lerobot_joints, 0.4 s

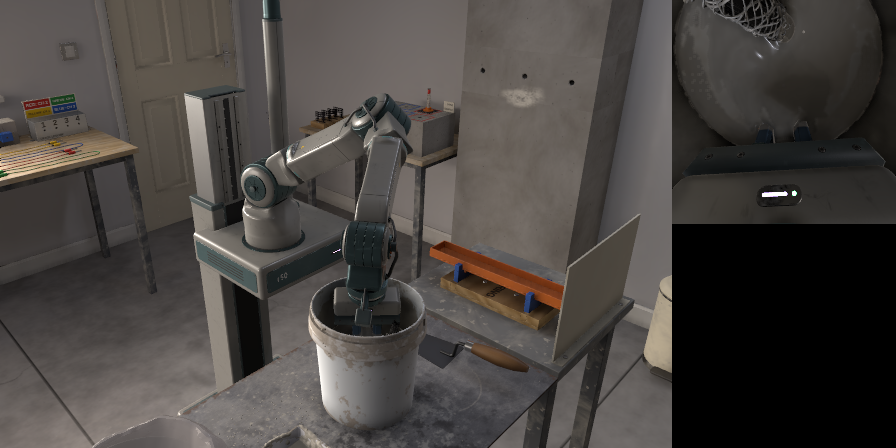R joints -15 57 -62 88 -128 -75 -11, 572 -196 925, -8 9 -99, -72 -70 -1, 21. Torso joints 509. Base. Camera 1146 -819 1567, -65 63 -42, 70 71 -2
{"j1.pos": -14.5, "j2.pos": 56.7, "j3.pos": -62.4, "j4.pos": 87.7, "j5.pos": -128.4, "j6.pos": -75.4, "j7.pos": -11.4, "grip.pos": 19, "t1.pos": 509.5, "forward.pos": 0.0, "left.pos": 0.0, "turn_left.pos": 0.0}

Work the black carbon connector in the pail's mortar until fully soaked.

{"j1.pos": -14.5, "j2.pos": 56.8, "j3.pos": -62.4, "j4.pos": 87.7, "j5.pos": -128.4, "j6.pos": -75.4, "j7.pos": -11.3, "grip.pos": 0, "t1.pos": 509.5, "forward.pos": 0.0, "left.pos": 0.0, "turn_left.pos": 0.0}
